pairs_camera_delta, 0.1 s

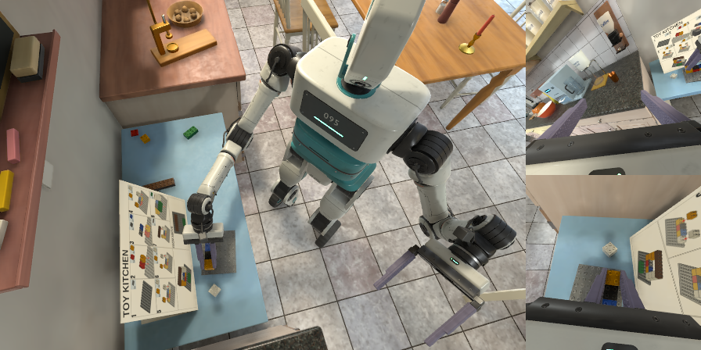R -194 319 985, 2 88 47, -100 5 -7, 30. L 310 300 611, -73 68 4, -44 -52 73, 128. Base. Camera 1078, 3 -45 -89

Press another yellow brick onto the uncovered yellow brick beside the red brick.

R: position x=+0 y=-1 z=+2 grip=+16 | L: position x=-1 y=+1 z=+0 | base forward=+0 left=+0 turn_left=+0.0
